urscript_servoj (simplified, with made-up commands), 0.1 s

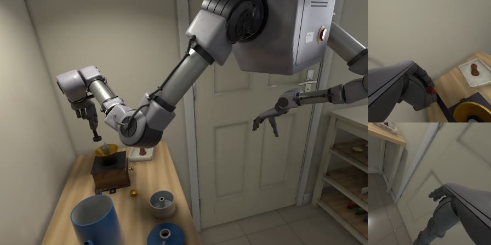R joints -59 -3 131 0 -35 -3, 147 -263 850, 0 0 -100, 100 0 0, 96, tips 15 -12 123, 26 105 124, 5 106 125, -16 106 122, -40 102 103. L joints 20 36 97 51 -81 -21, 547 419 1023, -1 0 -100, -89 46 1, 16, tips 15 -31 124, 22 -61 125, 5 -62 125, -12 -43 55, -28 -40 51. Torso joints 554. Base. Camera -295 679 1360, 68 -61 -41, -69 -72 -7
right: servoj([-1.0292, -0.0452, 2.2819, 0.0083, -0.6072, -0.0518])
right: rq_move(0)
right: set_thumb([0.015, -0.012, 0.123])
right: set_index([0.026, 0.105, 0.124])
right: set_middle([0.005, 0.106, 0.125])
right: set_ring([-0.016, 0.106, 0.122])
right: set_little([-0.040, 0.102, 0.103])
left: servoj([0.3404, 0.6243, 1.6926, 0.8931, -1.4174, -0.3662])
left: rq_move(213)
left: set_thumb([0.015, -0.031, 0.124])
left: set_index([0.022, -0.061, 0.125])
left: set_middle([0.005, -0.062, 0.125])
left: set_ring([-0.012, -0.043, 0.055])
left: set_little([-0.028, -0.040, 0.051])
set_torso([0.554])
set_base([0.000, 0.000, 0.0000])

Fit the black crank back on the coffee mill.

left: servoj([0.3018, 0.6167, 1.7356, 0.8916, -1.4023, -0.3566])
left: rq_move(252)
left: set_thumb([0.021, -0.076, 0.098])
left: set_index([0.020, -0.035, 0.113])
left: set_middle([0.005, -0.037, 0.111])
left: set_little([-0.027, -0.040, 0.051])
set_base([0.000, 0.000, -0.0003])
